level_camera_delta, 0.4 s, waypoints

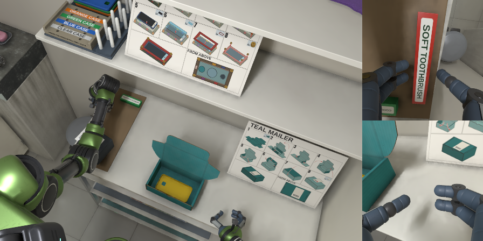R 258 1325 328, 5 47 88, 100 0 -5, 34, tips 0 -26 129, 12 24 130, -12 25 130. L -328 1359 851, -1 100 -1, -93 -1 37, 44, tips 0 31 146, 12 -30 146, -12 -30 146. Base. Camera 1407, 4 87 50, 100 -5 0

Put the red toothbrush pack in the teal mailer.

R500500500500500500499t500500500i500500500m500500500 L501527501500500500499t500500500i500500500m500500500 B500500500
